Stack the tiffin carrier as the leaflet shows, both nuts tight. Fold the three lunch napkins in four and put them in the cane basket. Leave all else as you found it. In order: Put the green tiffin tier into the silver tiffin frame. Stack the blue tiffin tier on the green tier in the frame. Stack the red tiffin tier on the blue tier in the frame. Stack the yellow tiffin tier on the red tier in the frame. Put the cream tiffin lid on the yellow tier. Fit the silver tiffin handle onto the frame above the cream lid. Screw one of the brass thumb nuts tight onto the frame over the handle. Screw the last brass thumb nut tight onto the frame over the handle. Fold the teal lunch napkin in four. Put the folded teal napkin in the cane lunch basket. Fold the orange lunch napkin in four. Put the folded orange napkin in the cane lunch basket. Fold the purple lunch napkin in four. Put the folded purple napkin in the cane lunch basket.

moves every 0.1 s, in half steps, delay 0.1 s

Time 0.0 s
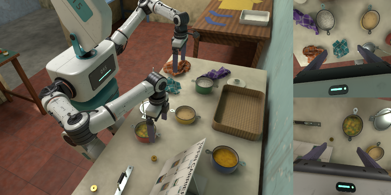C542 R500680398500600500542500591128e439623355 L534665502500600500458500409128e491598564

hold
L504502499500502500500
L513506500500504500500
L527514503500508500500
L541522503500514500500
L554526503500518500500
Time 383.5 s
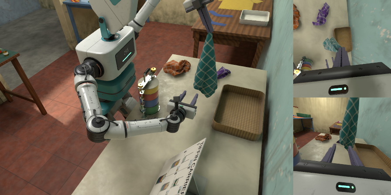C542 R544676451544518588590500456051e443649376 L567608485543588481580453463002e512578562

hold
hold
hold
hold
hold
hold
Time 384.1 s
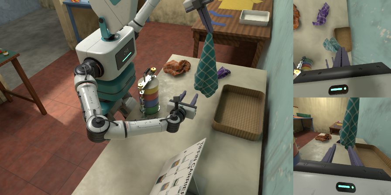C542 R544676451544518588590500456051e443649376 L567608485543588481580453463002e512578562

hold
hold
hold
hold
hold
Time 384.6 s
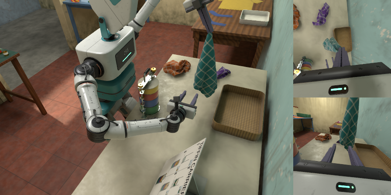C542 R544676451544518588590500456051e443649376 L567608485543588481580453463002e512578562

L500500500501504498500
L500498500506510496500
L500498500511518493500
L501498498513526492500
L500498500516530491500
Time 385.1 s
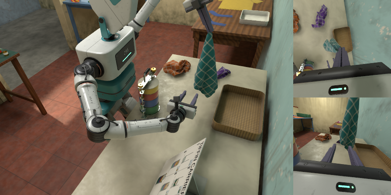C542 R544676451544518588590500456051e443649376 L567608485544588481574452453002e513578562

L502498501516532491500
L500498500518534489500
L500498500518534489500
L500498500518532489500
L499498502518534489500e496498505
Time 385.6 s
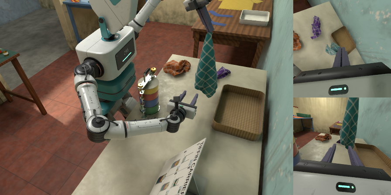C542 R544676451544518588590500456051e443649376 L568607484547586481550457425002e514579562

L500498500518534489500
L500498500516532489500
L500498500516532489500
L500498500518534491500
L500498500518534491500
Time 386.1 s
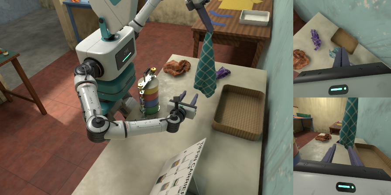C542 R544676451544518588590500456051e443649376 L567606485550584480518468407002e514579564

L500498500518534489500
L500498500518534489500
L500498500518532489500e498500506
L500498500518532489500
L500496500516534489500
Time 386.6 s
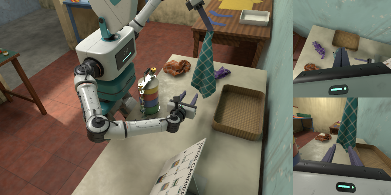C542 R544676451544518588590500456051e443649376 L567606485552583479485485402002e514580566

L500498500516532491500
L500498500515526492500
L500498500511520493500
L500500500506512496500
L500500500503506499500
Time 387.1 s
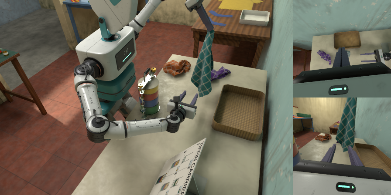C542 R544676451544518588590500456051e443649376 L567605485553582476460499408002e516581567

hold
hold
hold
hold
hold
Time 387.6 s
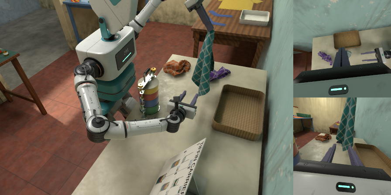C542 R544676451544518588590500456051e443649376 L567605485552582476459500409002e516581567

hold
hold
hold
hold
hold
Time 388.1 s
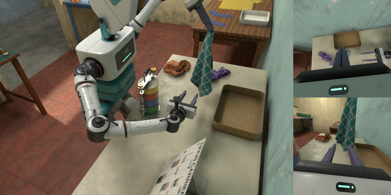C542 R544676451544518588590500456051e443649376 L567605484552582476459500409002e516581567

hold
hold
hold
hold
hold
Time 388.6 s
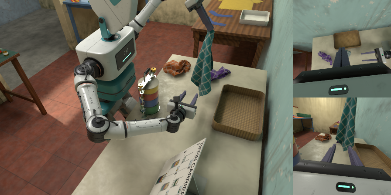C542 R544676451544518588590500456051e443649376 L567605484552582476459500409002e516581567

hold
hold
hold
hold
hold
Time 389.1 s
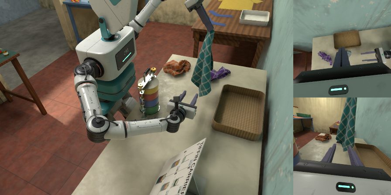C542 R544676451544518588590500456051e443649376 L567605484552582476459500409002e516581567

hold
hold
hold
hold
L500500500503504499500
L500500500505508497500
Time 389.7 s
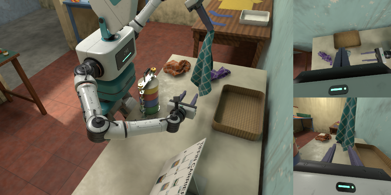C542 R544676451544518588590500456051e443649376 L567605485552582476458500409002e516581567

L500500500508514494500
L500500500513518494500e497496501
L500500500515522494500
L500500500517526493500
L502500501518528491500
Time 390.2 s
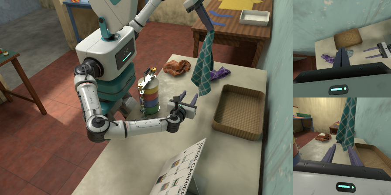C542 R544676451544518588590500456051e443649376 L567605484553582476444512418002e516581567

L500500500518528491500
L498500499518528491500
L500500500518526491500
L500500500517526493500
L500500500517528493500e498498499
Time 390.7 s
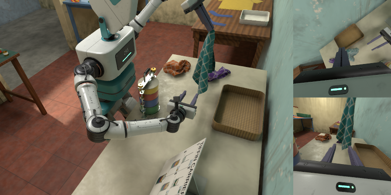C542 R544676451544518588590500456051e443649376 L568605485553581476427530439002e517582567

L500500500520528492500
L500498500518528491500
L500500500518528491500
L499500502518526491500
L500500500518526491500
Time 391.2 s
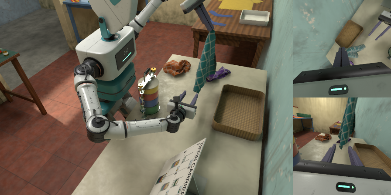C542 R544676451544518588590500456051e443649376 L568605485553582476417544467002e517582567

L500500500517528493500
L500500500517528493500
L500500500518528491500
L500500500518528491500
L500500500518526491500e496498499
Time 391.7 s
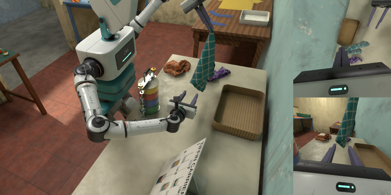C542 R544676451544518588590500456051e443649376 L567605485553582476416554498002e518583567

L500500500517526493500
L500500500517526493500
L500500500515524492500
L500500500513520494500
L500500500510514495500
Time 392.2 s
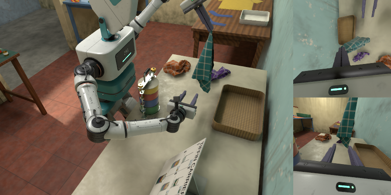C542 R544676451544518588590500456051e443649376 L567605485553582476423558527002e518584567

L500500500507510498500
hold
hold
hold
hold
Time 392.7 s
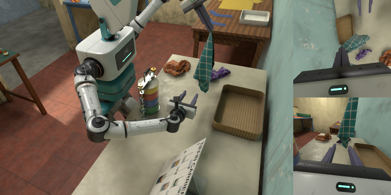C542 R544676451544518588590500456051e443649376 L567605485552582476425557534002e518584566

hold
hold
hold
hold
hold
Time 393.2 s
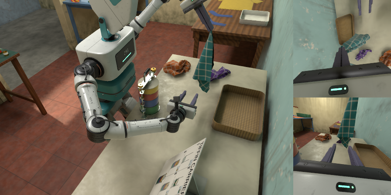C542 R544676451544518588590500456051e443649376 L567605485552582476425557534002e518584566

hold
hold
hold
hold
hold
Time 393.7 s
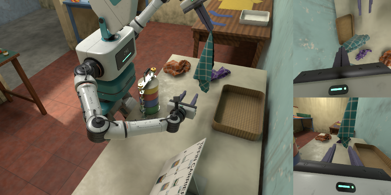C542 R544676451544518588590500456051e443649376 L567605485552582476425557534002e518584566

hold
hold
hold
hold
hold
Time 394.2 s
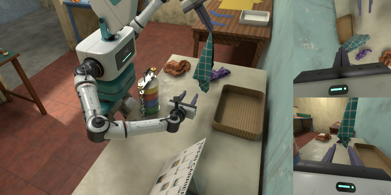C542 R544676451544518588590500456051e443649376 L567605485552582476425557534002e518584566

hold
hold
hold
hold
hold
